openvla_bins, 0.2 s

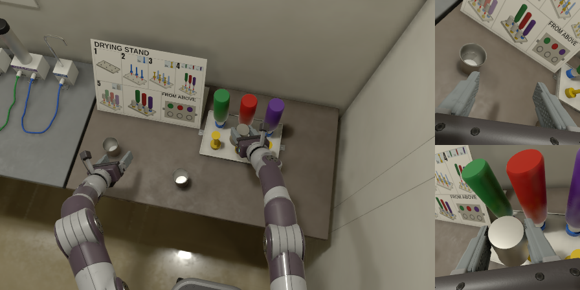R 82 -47 1294, -30 -52 80, 95 -12 28, 50. L -338 44 1298, 17 -46 87, 95 -14 -26, 80. Base. Camera 2193, 2 -37 -93

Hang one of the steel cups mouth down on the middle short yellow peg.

130 125 137 140 145 107 109 100 123 145 143 104 148 217 128 128 128
